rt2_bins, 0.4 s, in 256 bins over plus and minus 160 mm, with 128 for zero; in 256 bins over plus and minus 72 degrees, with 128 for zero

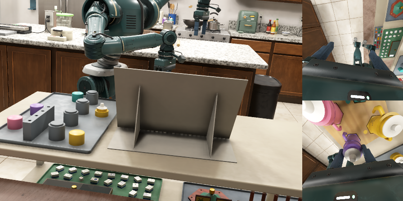R 431 -265 121, 0 -1 -100, -3 -100 1, 54. L 371 282 310, 0 0 -100, 0 -100 0, 110. Base. Camera 1040 -1583 494, -43 85 -29, 88 47 8

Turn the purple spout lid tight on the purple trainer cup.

0 128 127 128 128 128 64 153 128 128 128 128 128 128 0 128 128 128
